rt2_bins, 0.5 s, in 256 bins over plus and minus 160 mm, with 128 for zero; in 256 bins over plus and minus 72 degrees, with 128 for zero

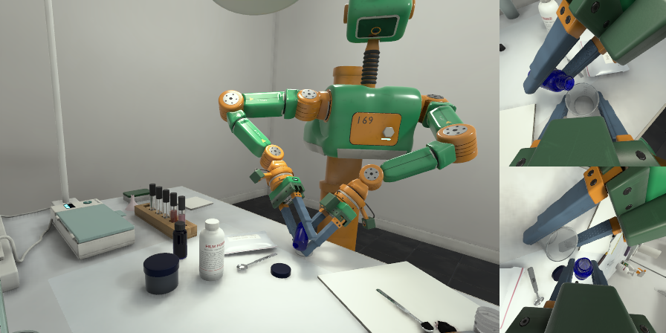R 344 -222 63, 71 29 -65, 48 48 74, 30. L 289 -215 21, 13 -69 -71, -98 -18 -1, 49. Camera 899 -351 320, -98 1 -19, 0 100 4

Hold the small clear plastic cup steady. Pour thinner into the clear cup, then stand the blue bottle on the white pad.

0 128 129 129 122 111 129 168 128 128 128 128 128 128 104
